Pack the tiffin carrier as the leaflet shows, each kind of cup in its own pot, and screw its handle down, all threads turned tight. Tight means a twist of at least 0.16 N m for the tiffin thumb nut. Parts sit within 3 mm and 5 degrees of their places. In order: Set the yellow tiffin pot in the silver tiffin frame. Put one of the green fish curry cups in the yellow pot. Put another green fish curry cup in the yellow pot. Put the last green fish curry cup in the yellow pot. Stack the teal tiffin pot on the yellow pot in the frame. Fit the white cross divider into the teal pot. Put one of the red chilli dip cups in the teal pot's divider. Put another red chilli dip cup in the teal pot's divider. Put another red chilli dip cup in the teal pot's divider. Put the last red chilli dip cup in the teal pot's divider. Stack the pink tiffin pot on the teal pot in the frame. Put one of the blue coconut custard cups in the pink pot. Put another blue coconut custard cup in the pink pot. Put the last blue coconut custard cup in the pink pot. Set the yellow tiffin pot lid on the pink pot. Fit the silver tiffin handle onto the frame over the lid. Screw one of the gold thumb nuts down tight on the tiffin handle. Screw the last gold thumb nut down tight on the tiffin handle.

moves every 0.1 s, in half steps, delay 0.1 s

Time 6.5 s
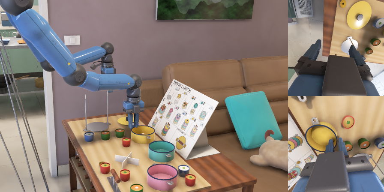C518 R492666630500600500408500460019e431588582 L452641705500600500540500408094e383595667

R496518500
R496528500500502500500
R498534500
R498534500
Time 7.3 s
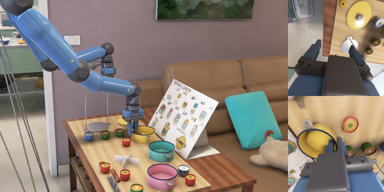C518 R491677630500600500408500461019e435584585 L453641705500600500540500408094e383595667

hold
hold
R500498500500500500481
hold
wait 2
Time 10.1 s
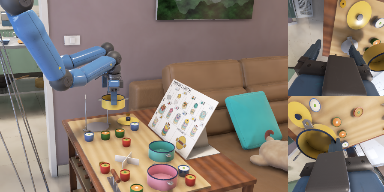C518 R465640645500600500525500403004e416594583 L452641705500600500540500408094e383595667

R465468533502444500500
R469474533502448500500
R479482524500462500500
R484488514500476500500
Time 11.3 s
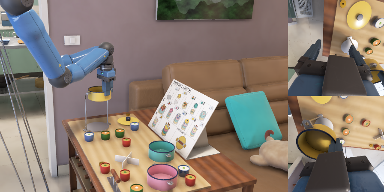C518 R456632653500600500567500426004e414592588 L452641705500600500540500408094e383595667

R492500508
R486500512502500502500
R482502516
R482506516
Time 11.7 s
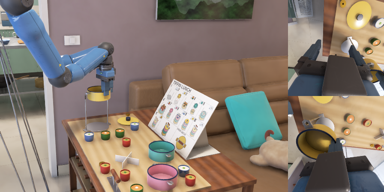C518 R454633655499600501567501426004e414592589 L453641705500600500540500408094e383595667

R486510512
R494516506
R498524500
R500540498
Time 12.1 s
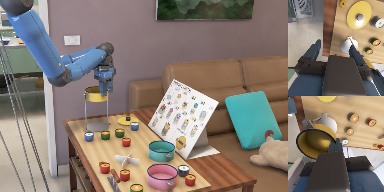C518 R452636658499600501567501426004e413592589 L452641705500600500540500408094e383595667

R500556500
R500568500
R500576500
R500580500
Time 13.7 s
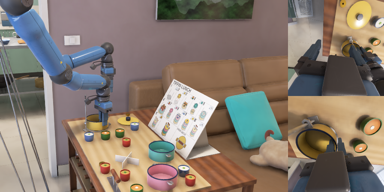C518 R452675658499600500567501426018e415590592 L452641705500600500540500408094e383595667

hold
hold
hold
hold
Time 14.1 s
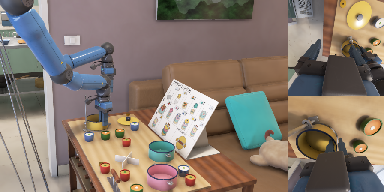C518 R452675658499600500567501426018e415590592 L452641705500600500540500408094e383595667

R498498498
hold
hold
R500500500
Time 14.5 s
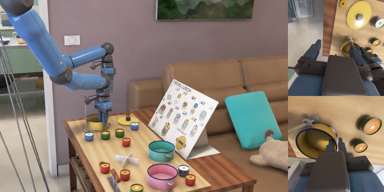C518 R452675657499600500567501426018e414590592 L452641705500600500540500408094e383595667

hold
R500498500
R500490500
R500482498 L500500498500500500466
R500470496 L506504488
R504464492 L513508472
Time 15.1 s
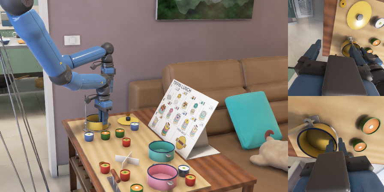C518 R452672657499600500567501426018e413591590 L453641705500600500540500408094e383595667

R511468474 L525516449
R519478450 L535524431
R531486429 L542528419
R538492413 L546530413
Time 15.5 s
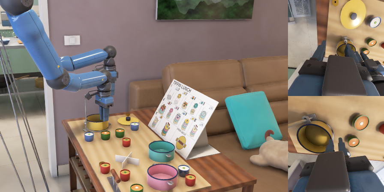C518 R456666647499600501567501426018e412595581 L460646691500600500540500408060e386594662

R540496407 L546530411
R538496405 L542532411
R538496407 L538534411500504498500
R538496407 L534536413500506498500
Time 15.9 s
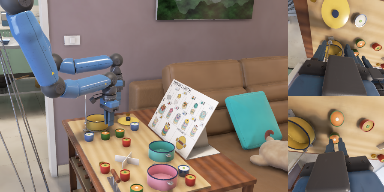C518 R463665629499600501567501426018e410600569 L469653673500600500539501408060e391593656

R540496407 L528540411498506500500
R540496407498500498500 L524540411498508500500
R540496407 L522538414500510498500
R538496407 L520536422500510498500
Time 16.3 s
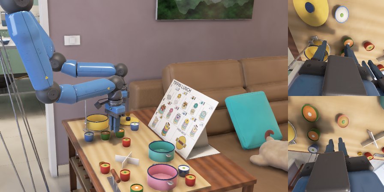C518 R472664609500600501567501426018e407602561 L475662654499600500534500406060e397590649

R536496411 L515526442
R532496421 L509514466498504500500
R525498441 L504508484
R517498464
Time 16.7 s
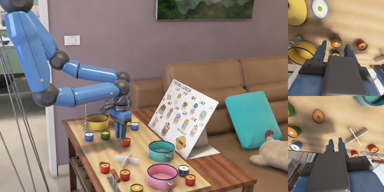C518 R480663590500600501567501426018e407602557 L478667643500600500530500405060e401587646

R508498484 L500500500
R502498496
hold
hold
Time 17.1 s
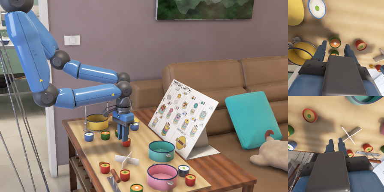C518 R481663587500600500567500426018e408602556 L478667642500600500530500405060e401587646

L498506500
L498516500
L496528500
L496536500
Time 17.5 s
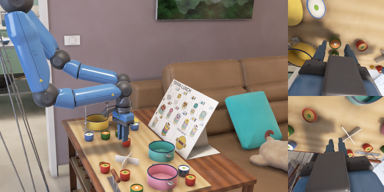C518 R481663587500600500567500426018e408602556 L477671642500600500530500405060e402586646

L498536500
L500530500
L500520500
L500510500
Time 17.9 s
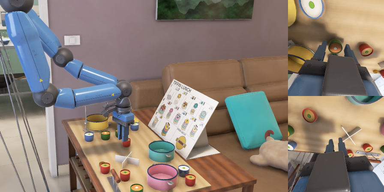C518 R481663587500600500567500426018e408602556 L477677642500600500530500405060e406583646

hold
hold
L500500500500500500479
hold
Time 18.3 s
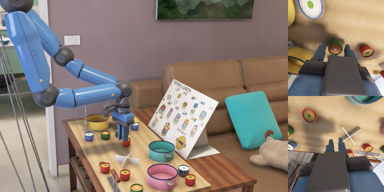C518 R481663587500600500567500426018e408602556 L477678642500600500530500405060e406582646

hold
hold
hold
hold
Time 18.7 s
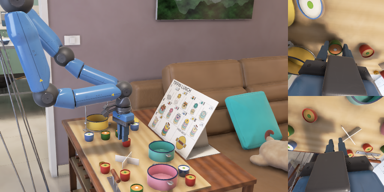C518 R481663587500600500567500426018e408602556 L477678642500600500530500405046e406582645

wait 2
L500488500
L498474500
L492456504
L480444510
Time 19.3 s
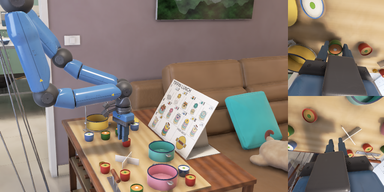C518 R482663587500600500567500426018e408602556 L477673643500600500530500405047e401586646

L458444523
L439454535
L423462544
L415466548
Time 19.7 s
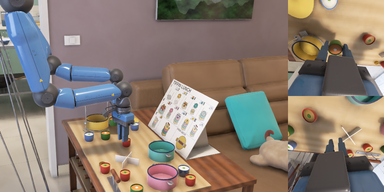C518 R481663587500600500567500426018e408602556 L462661651500600499530499405047e385596649

L413470550
L415470548
L419470546
L425474542
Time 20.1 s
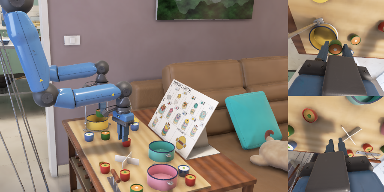C518 R481663587500600500567500426018e408602556 L446655660500600499530499405047e367602650

L445482531
L464488521
L484494510
L496498504
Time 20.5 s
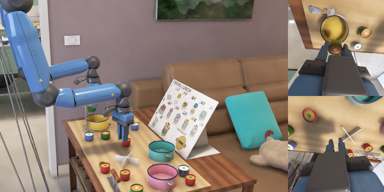C518 R481663587500600500567500426018e408602556 L437652665500600500530500405047e360603650

hold
L500500500
hold
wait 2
L500506500
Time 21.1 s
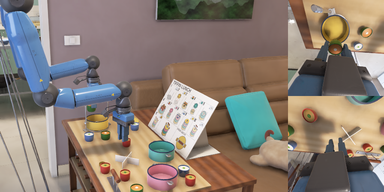C518 R481663587500600500567500426018e408602556 L437652665500600500530500405047e360603650

L500516502
L498534502
L498548502
L500552500
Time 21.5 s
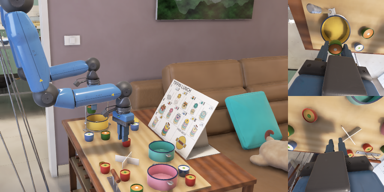C518 R481663587500600500567500426018e408602556 L437658665499600500530500405047e359604650

L500552500
L500550500
L500544500
L500536500
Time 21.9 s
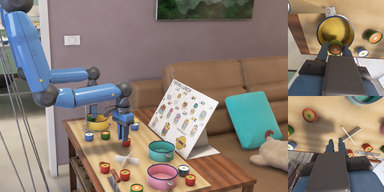C518 R481663587500600500567500426018e408602556 L437669666499600500530500405047e360603650

L500528500
L500518500
L500508500500500498510
L500502500500500498504
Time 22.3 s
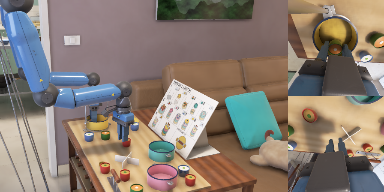C518 R481663587500600500567500426018e408602556 L438675666500600500530500405047e360603650

hold
hold
hold
hold
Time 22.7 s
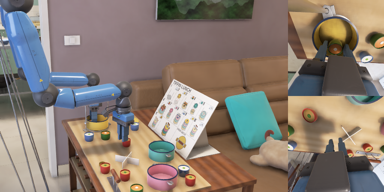C518 R481663587500600500567500426018e408602556 L437675666500600500530499405051e360603650

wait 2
L500490500
L500476498
L500458498
L498442500
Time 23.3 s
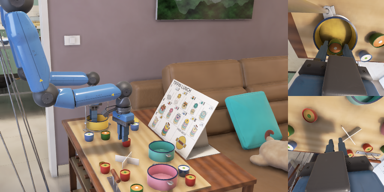C518 R481663587500600500567500426018e408602556 L438671665500600500530499405051e359604650

L500432500
L502434498
L510448486502496500500
L517468470502494498500
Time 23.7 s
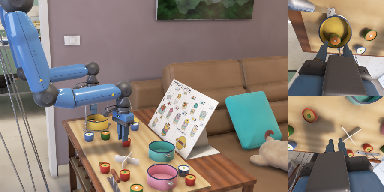C518 R481663587500600500567500426018e408602556 L438657665501600500530500405051e359604650

L529496447502492496500
L541520431504490494510
L546534421504488492500
L546536417502488492500
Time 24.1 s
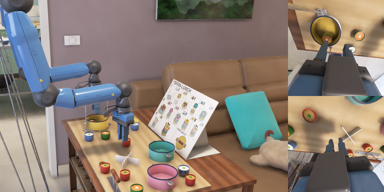C518 R481663587500600500567500426018e408602556 L446659650505600503538501407051e364603648

L544536421502488492500
L543534429502488492500
L531524447502492492500
L519514466500496494500
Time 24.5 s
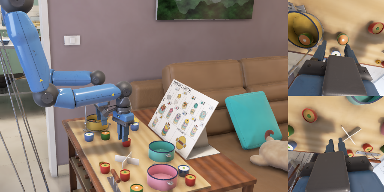C518 R481663587500600500567500426018e408602556 L455666635510599506545501411061e370601644

L510506484
L504502496
hold
hold
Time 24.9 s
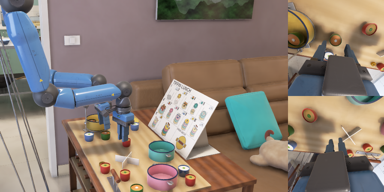C518 R481663587500600500567500426018e408602556 L456667633511599506546500411061e371601644

L498508500
L498518500
L498528500
L500536500
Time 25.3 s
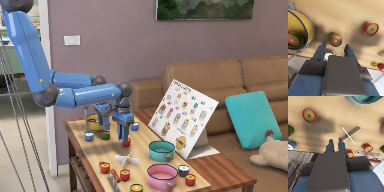C518 R481663587500600500567500426018e408602556 L456671633511599505546500411061e372601644

L500536500
L500530500
L498522500
L498512500
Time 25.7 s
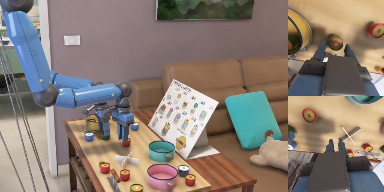C518 R481663587500600500567500426018e408602556 L456677633511599505546500411061e373600643

L500504500
hold
hold
L500500500500500500478
hold
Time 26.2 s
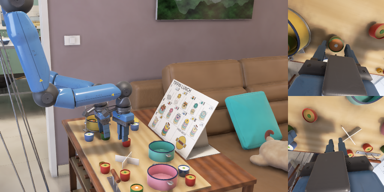C518 R481663587500600500567500426018e408602556 L456678633511599505546500411061e373600643

hold
hold
hold
hold
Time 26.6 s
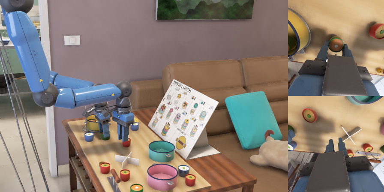C518 R481663587500600500567500426018e408602556 L456678633511599505546500411047e373600643

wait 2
L498486500
L498470502500498500500
L496450508500492500500
L494436520500484502500
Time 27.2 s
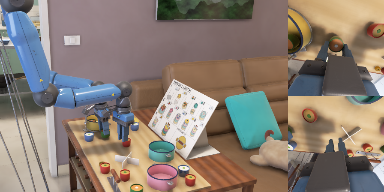C518 R481663587500600500567500426018e408602556 L456672634511599506548500412047e371601644

L487436540500468502500
L479446560498452502500
L476458577498444502500
L474466587500440502500
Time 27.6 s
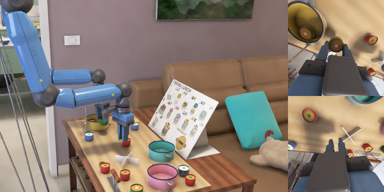C518 R481663587500600500567500426018e408602556 L451659648507599508577499436047e367602647

L470472591502436502500
L470476591502436500500
L472476587502440500500
L474478579502444500500
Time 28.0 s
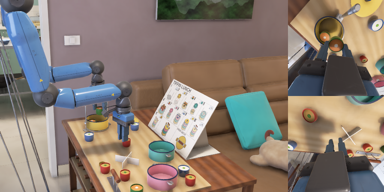C518 R481663587500600500567500426018e408602556 L445654666503599510596500473047e364603650

L481484558504458500500
L487490538504474502500
L494494518502488500500
L498498506500496500500
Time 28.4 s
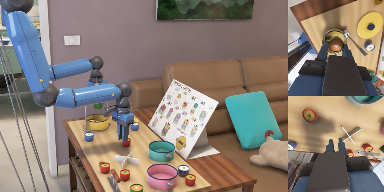C518 R481663587500600500567500426018e408602556 L442652675501599512600500495047e364603651

hold
hold
hold
L500506500
L500518500
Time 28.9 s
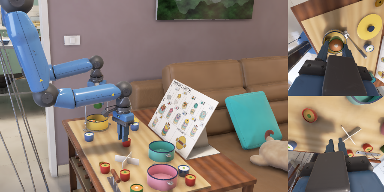C518 R481663587500600500567500426018e408602556 L442652675500599512600500495047e364603651

L500534500
L500548498
L500554498
L500554500
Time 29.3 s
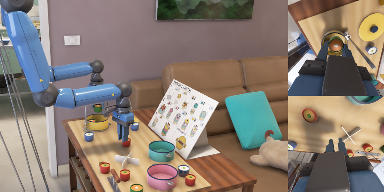C518 R481663587500600500567500426018e408602556 L442661675500599512600501495047e364603651

L500550500
L500546500
L500538500
L500528500
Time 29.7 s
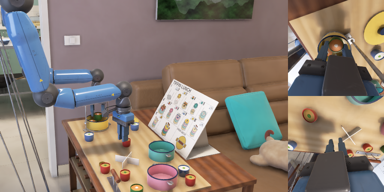C518 R481663587500600500567500426018e408602556 L442672675500599512600501495047e365602652

L500518500
L500510500500500500510
L498504500500500500504
L500500500
